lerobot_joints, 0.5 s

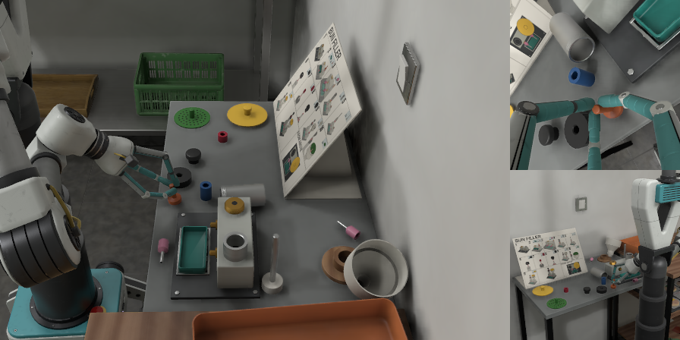R joints 29 44 -112 129 -33 -82 -84, 323 -43 11, 69 18 -70, -68 -18 -71, 7, tips 0 -7 199, 10 5 199, -10 5 199. Torso joints 482. Camera 397 -1047 897, 9 76 -64, 100 -9 3
{"j1.pos": 28.8, "j2.pos": 44.0, "j3.pos": -111.7, "j4.pos": 129.1, "j5.pos": -32.9, "j6.pos": -82.1, "j7.pos": -83.6, "grip.pos": 4, "thumb_x.pos": 0.0, "thumb_y.pos": -6.7, "thumb_z.pos": 198.6, "index_x.pos": 10.1, "index_y.pos": 5.2, "index_z.pos": 199.2, "middle_x.pos": -10.1, "middle_y.pos": 5.1, "middle_z.pos": 199.2, "t1.pos": 481.6}

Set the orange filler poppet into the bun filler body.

{"j1.pos": 34.4, "j2.pos": 46.6, "j3.pos": -109.4, "j4.pos": 135.8, "j5.pos": -26.0, "j6.pos": -83.2, "j7.pos": -87.5, "grip.pos": 0, "thumb_x.pos": 0.0, "thumb_y.pos": -2.3, "thumb_z.pos": 196.9, "index_x.pos": 0.7, "index_y.pos": 1.6, "index_z.pos": 196.2, "middle_x.pos": 0.4, "middle_y.pos": 2.2, "middle_z.pos": 195.7, "t1.pos": 480.5}
